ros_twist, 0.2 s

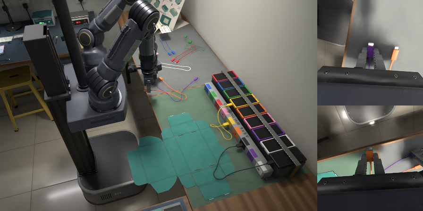R 301 -57 77, -1 0 -100, 19 98 0, 15. L 360 84 13, 0 0 -100, 97 23 0, 15. Base. Camera 65 -1074 998, 19 68 -71, 96 -29 -2

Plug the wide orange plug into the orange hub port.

right_twist: {linear: {x: 0.000, y: 0.000, z: 0.000}, angular: {x: 0.00, y: 0.00, z: 0.00}}
right_gripper: {position: 0.000}
left_twist: {linear: {x: 0.002, y: 0.000, z: -0.002}, angular: {x: 0.00, y: 0.00, z: 0.00}}
left_gripper: {position: 0.026}
cmd_vel: {linear: {x: 0.000, y: 0.000}, angular: {z: 0.00}}
